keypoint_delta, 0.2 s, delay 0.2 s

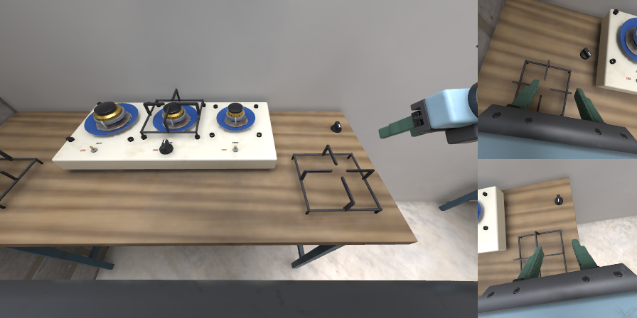R 325 242 259, -3 87 49, 100 0 8, 56. L -617 306 237, 0 85 53, 100 1 -1, 70. Base. Head 0 52. Camera 419, 0 79 62, 100 0 0

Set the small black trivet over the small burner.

R500500500 L470514473501499501501499501 B500500500 E501500
